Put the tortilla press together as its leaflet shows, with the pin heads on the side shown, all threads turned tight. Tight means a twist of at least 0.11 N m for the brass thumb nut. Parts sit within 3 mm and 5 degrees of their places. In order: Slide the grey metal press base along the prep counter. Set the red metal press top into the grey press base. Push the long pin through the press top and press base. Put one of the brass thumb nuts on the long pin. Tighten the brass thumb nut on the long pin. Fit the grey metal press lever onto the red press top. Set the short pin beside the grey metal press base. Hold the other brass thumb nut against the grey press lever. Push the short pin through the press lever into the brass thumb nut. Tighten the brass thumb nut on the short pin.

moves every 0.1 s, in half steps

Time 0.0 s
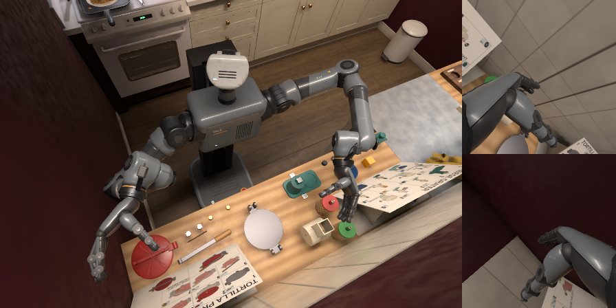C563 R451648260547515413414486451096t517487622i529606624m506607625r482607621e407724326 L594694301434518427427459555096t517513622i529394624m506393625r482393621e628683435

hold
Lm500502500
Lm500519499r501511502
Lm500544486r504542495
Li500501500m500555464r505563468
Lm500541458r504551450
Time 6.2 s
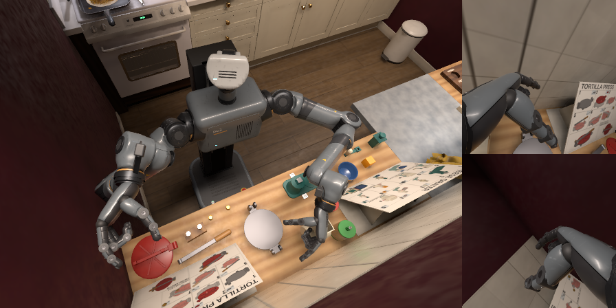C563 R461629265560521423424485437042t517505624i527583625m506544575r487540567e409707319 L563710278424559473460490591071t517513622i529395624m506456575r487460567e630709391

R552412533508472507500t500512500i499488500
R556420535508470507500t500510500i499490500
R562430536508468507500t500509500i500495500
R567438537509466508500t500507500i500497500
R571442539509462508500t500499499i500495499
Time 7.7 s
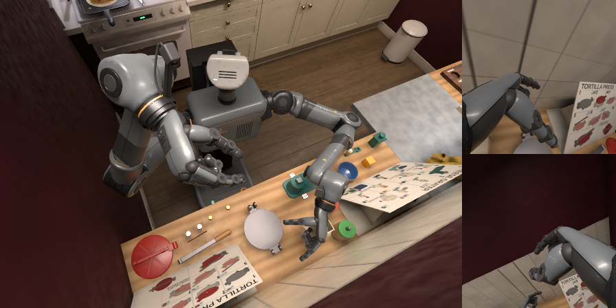C563 R507593292588546491493495400018t517523624i526570625m506544575r487540567e437659312 L563710278424559473460490591071t517513622i529395624m506456575r487460567e630709391

hold
hold
R503492500e500494500 L500492500e500494500
R500480500e500480500 L500480500e500480500
R498466501500498500500e500468500 L498466501e500466500
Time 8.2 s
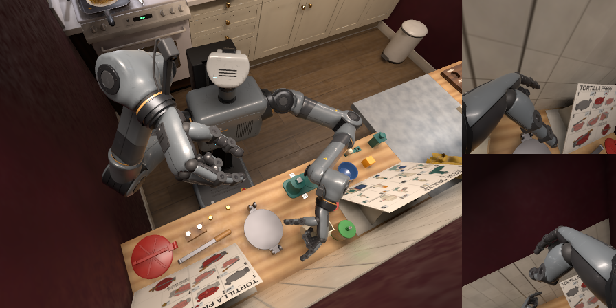C563 R507590292589546491493495400018t517523624i526570625m506544575r487540567e437657312 L563707278424559473460490591071t517513622i529395624m506456575r487460567e630707391

R498456501e503458500 L498456501e500460500
R501450502e506452501 L498450501e499456498
R501450502e504452502 L500450500e499454498
R501456502e501456502 L502456499e500456500
R500460500e500460500 L501460502e500460500
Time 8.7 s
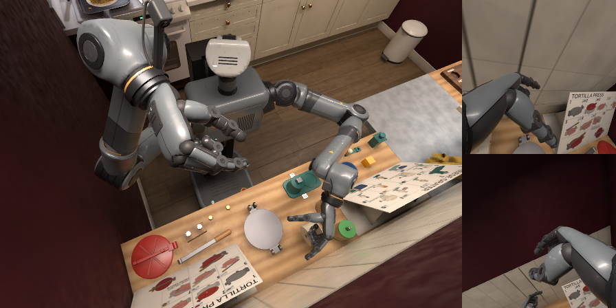C563 R507577292589546492494495400018t517523624i526570625m506544575r487540567e438645313 L563695278424559473460490591071t517513622i529395624m506456575r487460567e630695390

R499460498e500460500 L500458500e500460500
R500460500e500460500 L500458500e500460500
R500460500e500460500 L500460500e500460500
R500462500e499462498 L500462500e500462500
R500462500e497462500 L500462500e500460500
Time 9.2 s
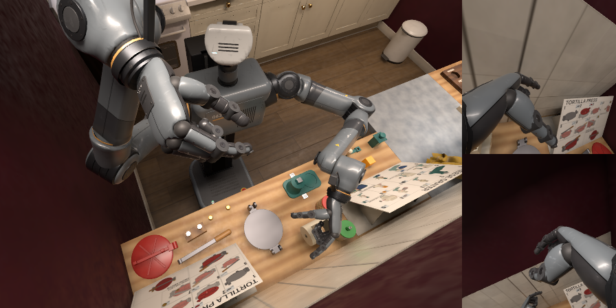C563 R507567292589546492494495400018t517523624i526570625m506544575r487540567e438634313 L563685278424559473460490591071t517513622i529395624m506456575r487460567e630685390

R500460500e498460501 L500460500e500460500
R498460501e500460500 L498460501e500462500
R500466503e498464497 L498464501e500462503
R501476502e494474495 L500476500e501468504
R500488500
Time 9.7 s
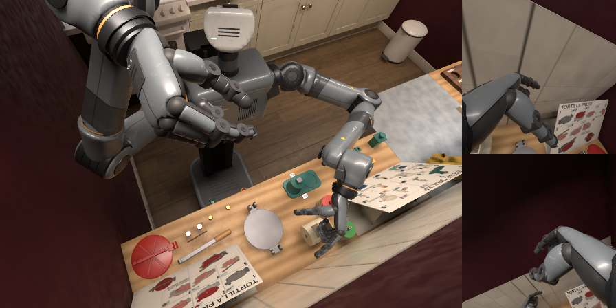C563 R507558292589546492493495400018t517523624i526570625m506544575r487540567e437625312 L563675278424559473460490591071t517513622i529395624m506456575r487460567e630674391

hold
L500500500
hold
hold
hold
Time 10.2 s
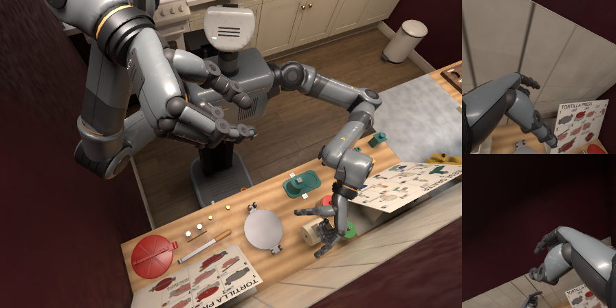C563 R507558292589546492494495400018t517523624i526570625m506544575r487540567e437624312 L563675278424559473460490591071t517513622i529395624m506456575r487460567e630674391

B500500495
B500500484
B500500470
R494500499 L496500498 B500500458
B500500448
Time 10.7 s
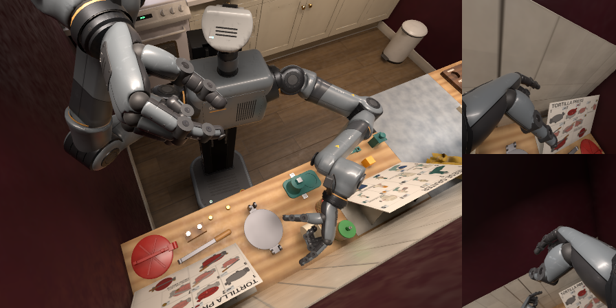C563 R496558292587546483484495401018t517523624i526570625m506544575r487540567e430624317 L550675273421559481469490595071t517513622i529395624m506456575r487460567e628674381

R492500499500502500500 L493498500 B500500439
R496498501 L496498501 B500500432
B500500427
B500500424
R498500501 B500500422
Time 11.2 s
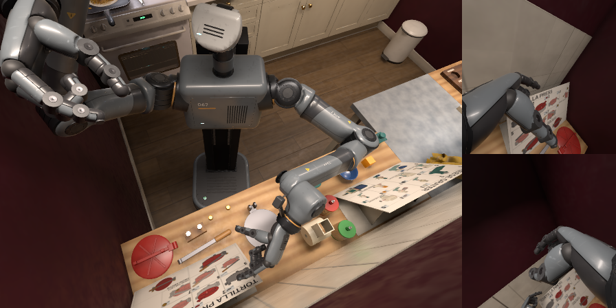C563 R465558298580546460458495409018t517523624i526570625m506544575r487540567e408624339 L512675265419559502495490599071t517513622i529395624m506456575r487460567e616674350

B500500422
B500500424
B500500429
B500500437
B500500445
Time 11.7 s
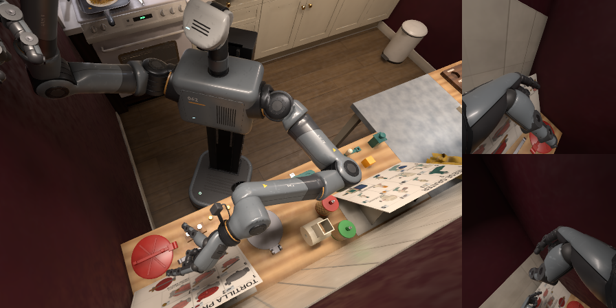C563 R435558312567546441436495423018t517523624i526570625m506544575r487540567e392624367 L473675268423559523521490597071t517513622i529395624m506456575r487460567e595674321

B500500455
R504500499 B500500466
B500500478
R505500496 L504500499 B500500490
R505500496500498500500 L506500498 B494500498
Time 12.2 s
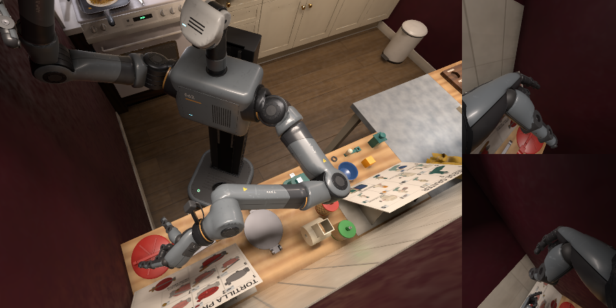C563 R426558318561546435429495430018t517523624i526570625m506544575r487540567e388624380 L459675271425559530530490595071t517513622i529395624m506456575r487460567e584674311

R506498498 B482500501
B468500501
B456500500
B447500500
B441500500
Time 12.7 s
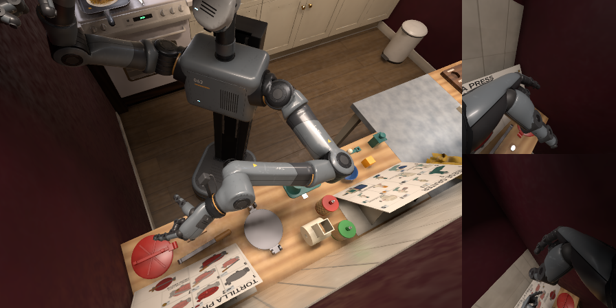C563 R435557339561546436430495429018t517523624i526570625m506544575r487540567e394624397 L468675291425559530530490595071t517513622i529395624m506456575r487460567e591674329

B441500500
B445500500
B452500500
B463500500
B476500499
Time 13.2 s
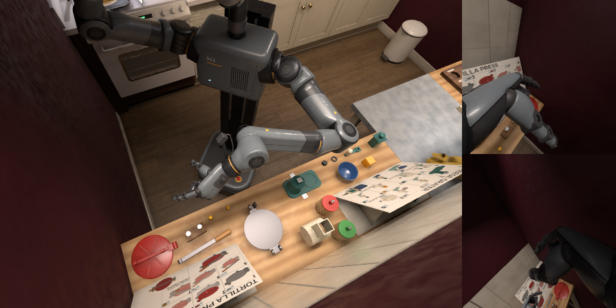C563 R444557364561546435430494429018t517523624i526570625m506544575r487540567e404624422 L477675316425559530530490595071t517513622i529395624m506456575r487460567e601674355

B491500501
B499500512
B501500530
L502504493 B501500547
R511498502 B500500552
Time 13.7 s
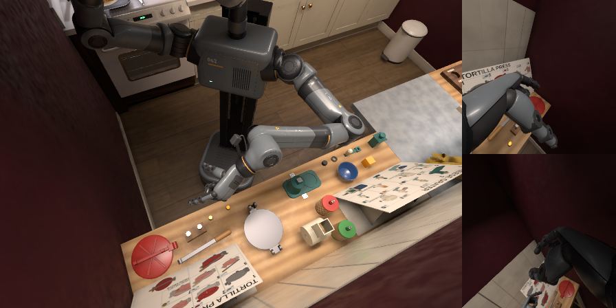C563 R449558357566546440435495424018t517522624i526570625m506544575r487540567e407624416 L486676313423559524523490597071t517513622i529395624m506456575r487460567e609674363

B500500543
L504496505 B500500525
hold
R482502499 L486502498
hold
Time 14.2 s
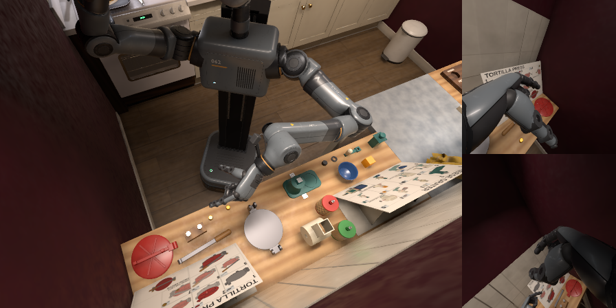C563 R459558352571546446442495419018t517522624i526570625m506544575r487540567e411624406 L500675311421559518514490598071t517513622i529395624m506456575r487460567e617674372

R500500503
hold
hold
hold
hold
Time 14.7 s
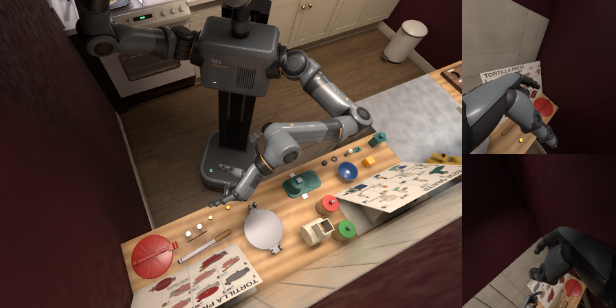C563 R460558353571546446442494419018t517522624i526570625m506544575r487540567e411624407 L500675311421559518515490598071t517513622i529395624m506456575r487460567e616674371

hold
hold
R509514498496496505500t500495500i500505500 Lt500495502i499510502
R516532495493492510500t500490500i501510500 Lt500489502i499516502
R524558489486488515500 Li499515501
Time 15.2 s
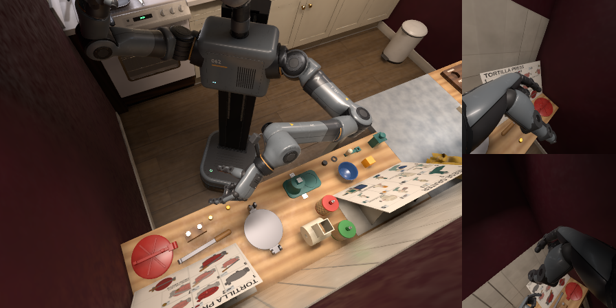C563 R462562352570547447445488417028t517516624i526577625m506544575r487540567e409627406 L500675311421559518515490598057t517505624i528408625m506456575r487460567e616674371

R529580486481482522500 Lt500489500i499511499
R534594485479478526500 Lt500490500i499510500
R539596486478478527500 Lt500490500i499512500
R542596486478478527500 Lt500489500i499512500
R542594486478476527500 Lt500490500i499510500
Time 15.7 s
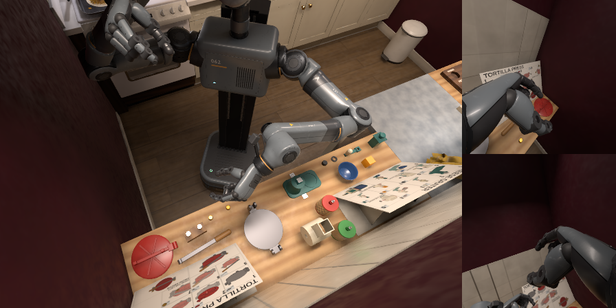C563 R471586348568553449465462414032t516513624i527580625m506544575r487540567e401649406 L500675311421559518515490598035t517491624i526424625m506456575r487460567e616674371

R541596485479476526500 Lt500491500
R538596484480478527500 Lt500492500
R538596484479478528500 Lt500496500
R541596485478478527500 Lt500496499i499508498m500500499r500500499
R541596485478478527500 Lt500499500i500500499m500501500r500499500
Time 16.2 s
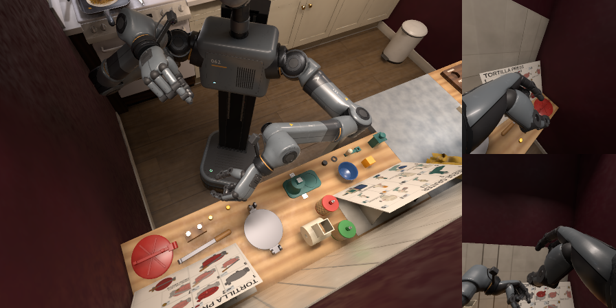C563 R483615343563561452499438421032t516513624i527580625m506544575r487540567e399670408 L500675311421559518515490598019t517480623i525434624m506456574r487460566e616674371

R541596485478478527500 Lt500497500i500502500r500500501
R541596485478478527500 Lt500490499i499506499m500500498r500500498
R541596485479478526500 Lt500498499i500500501m500499500r500501500
R541596485479478526500 Lt499501500i500496501m500500501
R539596486478478527500 Lr500500501
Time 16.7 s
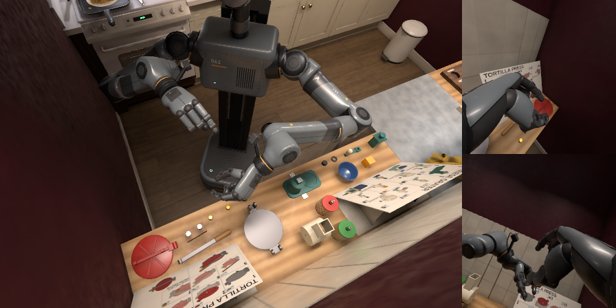C563 R492638339557565451528428437032t516513624i527580625m506544575r487540567e400686413 L500675311421559518515490598015t517476623i525433625m506456574r487460566e616674371

R540598487478478527500 Li500497500
R540596487478478527500
R539592486479478526500
R536590485479480526500
R536592485479480526500
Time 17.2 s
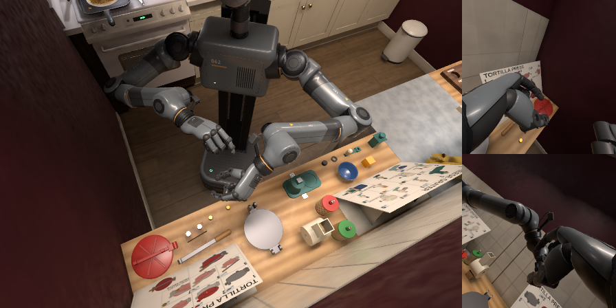C563 R504667335550569447559429463032t516513624i527580625m506544575r487540567e401692416 L500675311421559518515490598018t516478623i526430625m506456575r487460566e616674371

R539596486480478527500
R542596486479478528500
R539596486478478527500
R539596486478478527500
R539598486478478527500
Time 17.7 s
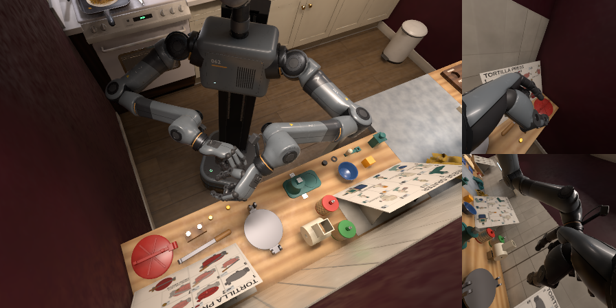C563 R514691331543569443579440488032t516513624i527580625m506544575r487540567e403692412 L500675311421559518515490598018t516478624i526430625m506456575r487460566e616674371

R540596487478478527500
R540596487478478527500
R540596487479478528500
R539598486479478528500
R539596486478478527500
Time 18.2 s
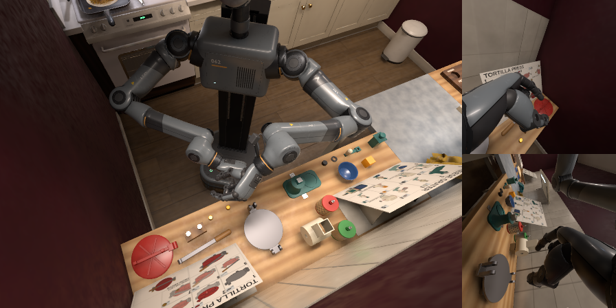C563 R524717326538567437592464516032t516513624i527580625m506544575r487540567e410690401 L500675311421559518515490598018t516478624i526430625m506456575r487460566e616674371

R538596487479478526500
R533590488482482523500
R528582487486488518500
R519568488492494509500
R512556489
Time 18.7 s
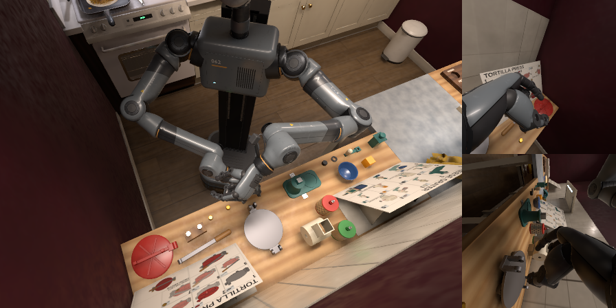C563 R533742322535564432593484534032t516513624i527580625m506544575r487540567e421691392 L500675311421559518515490598018t516478623i526430625m506456575r487460566e616674371

R506540491500498500500
R504524495
R500510497
R500506500
hold
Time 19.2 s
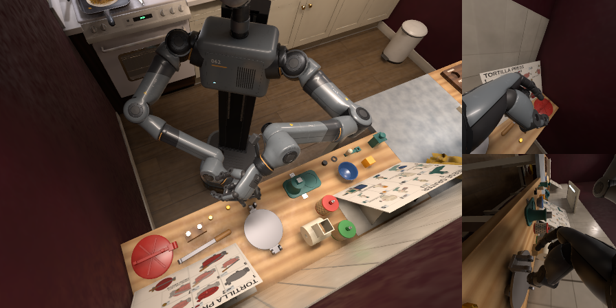C563 R533747321536564432593484534032t516513624i527580625m506544575r487540567e423692390 L500675311421559518515490598018t516478623i526430625m506456575r487460566e616674371

hold
R500498500
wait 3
R500504497t500504500i500498500
R502510493t501509499i500493499m500500499r500500499
R503518488498500501500t500503500i500498500m500501500r500499500
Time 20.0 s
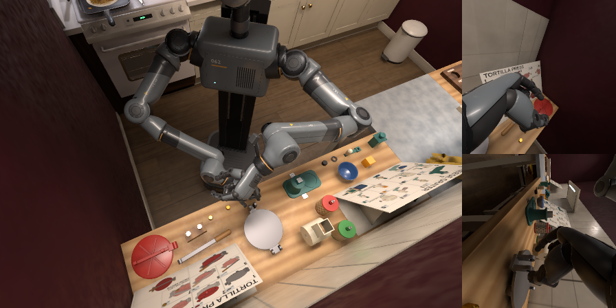C563 R534748320536564432593484534025t517518623i526576625m506544574r487540566e424692390 L500675311421559518515490598018t516478623i526430625m506456575r487460566e616674371

R504522485t500499500r500500501
R503520488498498501500i500501500m500500501r500500501
R503512490
hold
R500502500
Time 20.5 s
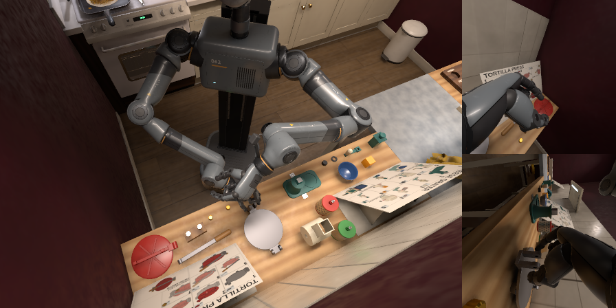C563 R534752317536564432592485535028t517516624i526577625m506544575r487540567e427690387 L500675311421559518515490598018t516478623i526430625m506456575r487460566e616674371

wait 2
Rt500503500i500498500
Rt500506500i499496500
hold
Rt500505500i500496500
Rt500504500i500496500
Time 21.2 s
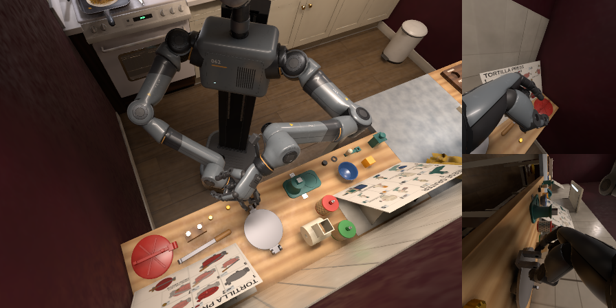C563 R534752317536564432592485535021t517521624i526573625m506544575r487540567e427690387 L500675311421559518515490598018t516478623i526430625m506456575r487460566e616674371

Rt500504500i500496500
Rt500504500i500496500
Rt500504500i500501500
Rt500500499i500499500
Rt501510498i499489498m500500498r500500498
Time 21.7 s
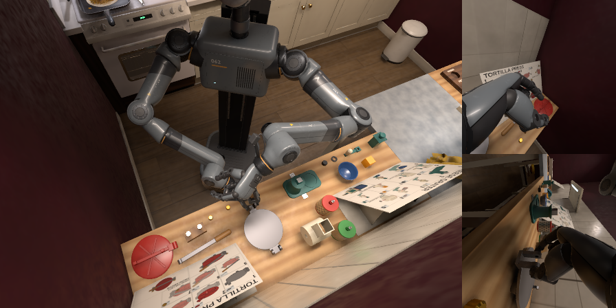C563 R534752317536564432592485535015t517525623i526571625m506544575r487540567e427690387 L500675311421559518515490598018t516478624i526430625m506456575r487460566e616674371

Rt502520494i498478493m500500497r500500497
Rt503527491i498472489m500500497r500500497
Rm500500497r500500497
Rt503527490m500500497r500500497
Rm500500497r500500497
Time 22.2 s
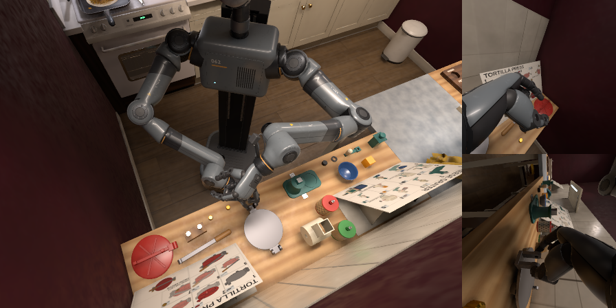C563 R534752317537564432592485535011t516527623i525567624m506544570r487540562e427690387 L500675311421559518515490598018t516478623i526430625m506456575r487460566e616674371

Rm500500497r500500497
hold
Rt504527491m500500497r500501497
hold
Rm500500497r500501498
R499502506
R500502513500502503500
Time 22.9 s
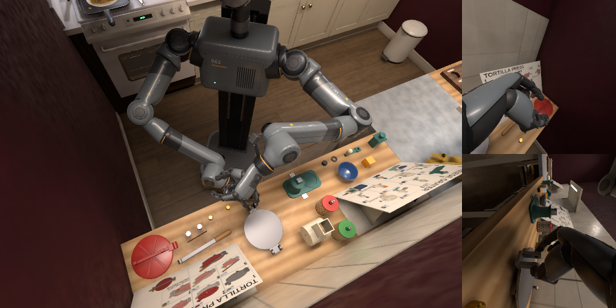C563 R534752317536563432592485535011t516527623i525567624m506544565r487541557e427690387 L500675311421559518515490598018t516478623i526430625m506456575r487460566e616674371

R500502523501504502500m500501499r500501499
R497502532500506500500
R496502538498508501500
R495502541500508503500
R495502541501506502500
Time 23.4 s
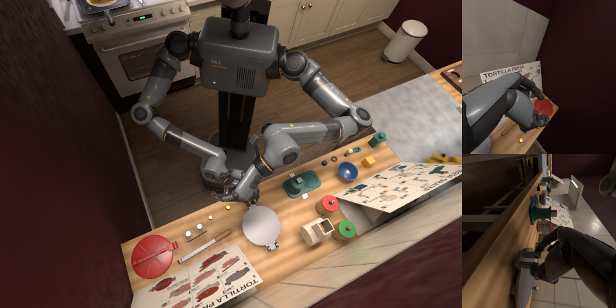C563 R534752323532563429594485529012t516527623i525567624m506545564r486542556e425705398 L500675311421559518515490598018t516478623i526430625m506456575r487460566e616674371

R497502540501506502500
R497502540500506503500
R497502542498506501500
R497502542500506500500
R497502542501504502500
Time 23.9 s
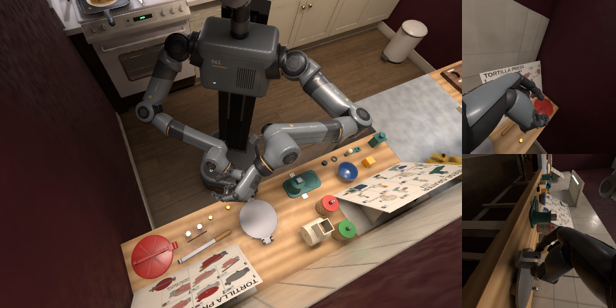C563 R533752330527563427596484522012t516527623i525567624m506545564r486542556e425716410 L500675311421559518515490598018t516478624i526430625m506456575r487460566e616674371

R497502542501504502500
R497502542500504503500
R498504541500504503500
R498504541501502502500
R497504540501502502500
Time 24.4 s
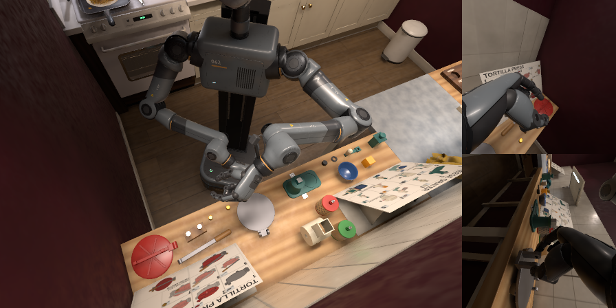C563 R532752338524563426597484518012t516527623i525567624m506545564r486542556e425722419 L500675311421559518515490598018t516478623i526430625m506456575r487460566e616674371

R496504538501502502500e503520538
R498504531501502502500e504516532
R499502526
hold
R501504512
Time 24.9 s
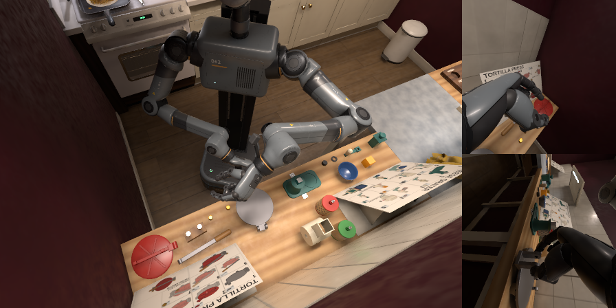C563 R532752343522563426598484515012t516527623i525567624m506545564r486542556e426725426 L500675311421559518515490598018t516478623i526430625m506456575r487460566e616674371

hold
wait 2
Rt502514496i499487496
Rt500501500i500499500
Rt500499500i500501500
Rt501499500i500501500
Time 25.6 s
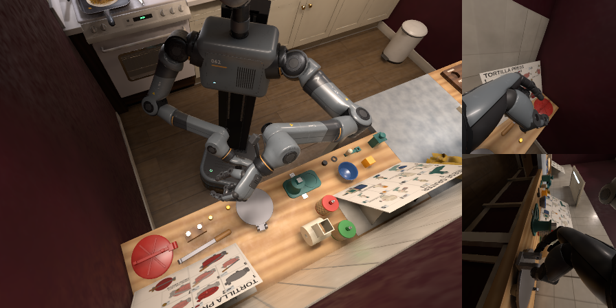C563 R532752344522563426598485516016t514525624i526569625m506545564r486542556e426725426 L500675311421559518515490598018t516478623i526430625m506456575r487460566e616674371

Rt502499500i500501500
Rt502499500i500502500
Rt502492500i501508500m500499504r500499504
Rt502491499i501508500m500500506r500498506
R500498500i500504500m500500506r500498507
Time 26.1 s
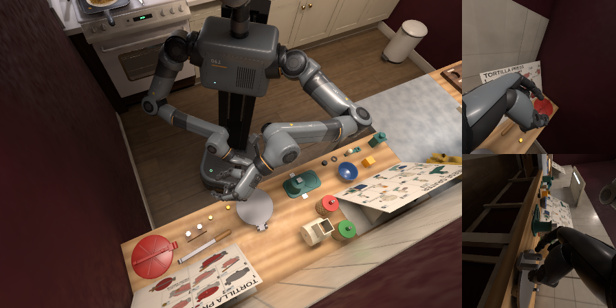C563 R532753344522564426598485516028t517516623i526577625m506544568r487541561e426725426 L500675311421559518515490598018t516478624i526430625m506456575r487460566e616674371

Rt500498500m500500506r500499505
R500496500t500501500m500499505r500500504
R500490500
R498480501t500501500m500500502
R498470504r500500501
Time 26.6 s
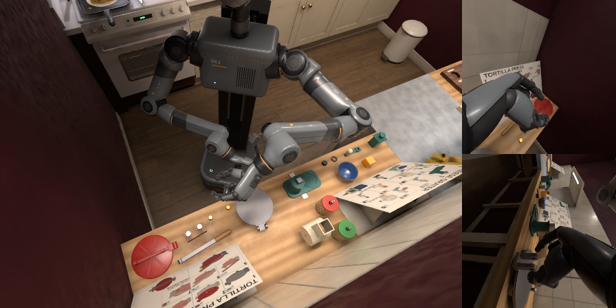C563 R532749345522563426598485516028t517516623i526576625m506544574r487540566e425725425 L500675311421559518515490598018t516478623i526430625m506456575r487460566e616674371

R497470520
R495478544
R494488552
R495496544
R498500527
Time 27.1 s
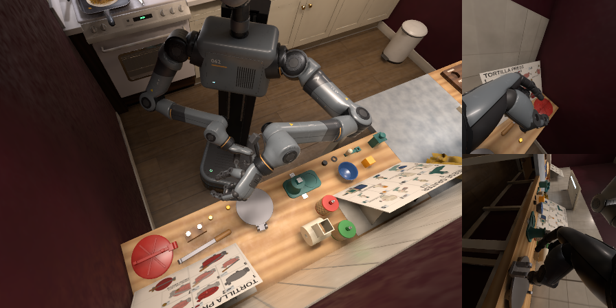C563 R530745355522563426598485516027t517516623i526576625m506544575r487540567e423725432 L500675311421559518515490598018t516478623i526430625m506456575r487460566e616674371

hold
R500500500
hold
hold
B500500496
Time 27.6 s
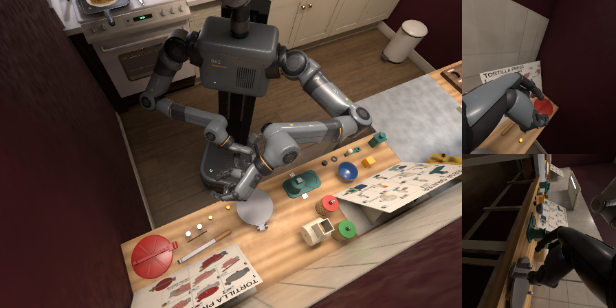C563 R530745355522563426598485516027t517516623i526576625m506544575r487540567e422725433 L500675311421559518515490598018t516478624i526430625m506456575r487460566e616674371

B500500487
B500500472
L497500500 B500500457
R496500501500502500500 L493500500 B500500445
B500500436
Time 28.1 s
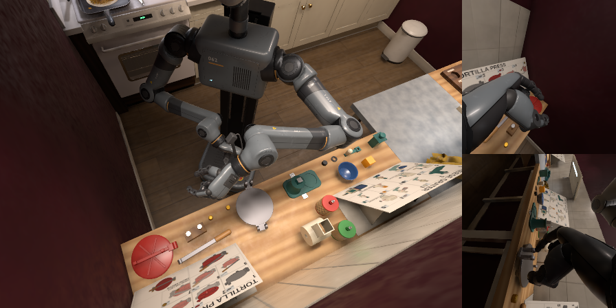C563 R519745355513564424599485504027t517516623i526576625m506544575r487540567e420726444 L483675314424559527526490596018t516478623i526430625m506456575r487460566e605674360

B500500430
B500500426
B500500426
B500500428
R498500501 L498500501 B500500434
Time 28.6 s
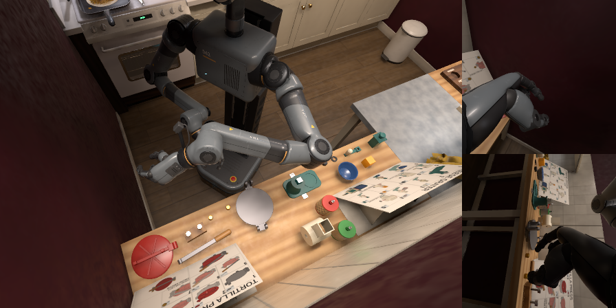C563 R489745359490564423596485475027t517516623i526576625m506544575r487540567e421726471 L443675331435559548553490584018t516478623i526430625m506456575r487460566e576674341

B500500443
L503500500 B500500453
B500500467
R504500499 B500500481
L503498498
